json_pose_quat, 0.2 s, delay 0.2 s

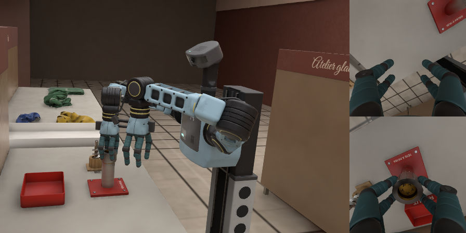R 439 -1 141, 0 0 -100, 38 92 0, 37, tips 20 -26 130, 19 27 130, -19 26 130, -19 -28 131. L 392 244 211, 0 0 -100, -56 -83 0, 56, tips 19 36 131, 19 -36 132, -19 -36 132, -19 36 131. Base. Camera 653 1243 580, -34 -91 -22, -94 33 8
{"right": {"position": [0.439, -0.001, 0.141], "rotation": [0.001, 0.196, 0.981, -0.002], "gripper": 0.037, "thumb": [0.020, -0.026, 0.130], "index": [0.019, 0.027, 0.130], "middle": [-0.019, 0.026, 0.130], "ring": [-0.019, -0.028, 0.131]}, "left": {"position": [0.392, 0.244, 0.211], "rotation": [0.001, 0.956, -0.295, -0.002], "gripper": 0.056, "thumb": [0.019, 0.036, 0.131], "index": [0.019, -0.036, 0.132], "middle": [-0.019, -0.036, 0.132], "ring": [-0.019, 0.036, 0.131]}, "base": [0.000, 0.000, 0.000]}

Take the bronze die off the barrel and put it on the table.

{"right": {"position": [0.402, -0.041, 0.180], "rotation": [0.001, 0.276, 0.961, -0.002], "gripper": 0.022, "thumb": [0.018, -0.002, 0.121], "index": [0.021, -0.012, 0.111], "middle": [-0.017, -0.012, 0.111], "ring": [-0.017, 0.012, 0.111]}, "left": {"position": [0.407, 0.156, 0.200], "rotation": [-0.001, 0.955, -0.296, 0.001], "ring": [-0.019, 0.036, 0.132]}}
